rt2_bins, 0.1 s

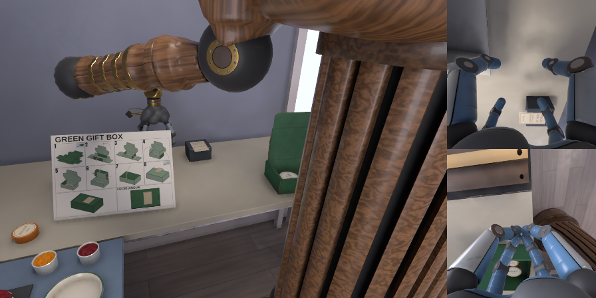R 383 -534 141, 0 0 -100, -62 78 0, 6, tips 0 -13 179, 13 0 179, 0 13 179, -13 0 179. L 756 327 143, 0 0 -100, 71 71 0, 122, tips 0 70 179, 70 0 179, 0 -71 179, -71 0 179. Base. Camera -337 417 632, 84 -32 -44, -34 -94 4

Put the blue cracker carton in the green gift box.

0 127 127 128 128 128 128 250 128 128 128 128 128 128 128 128 128 128 128 128 128 128 128 128 128 128 96 128 128 128 128 128 128 128 128 128 128 128 128 129 129 128
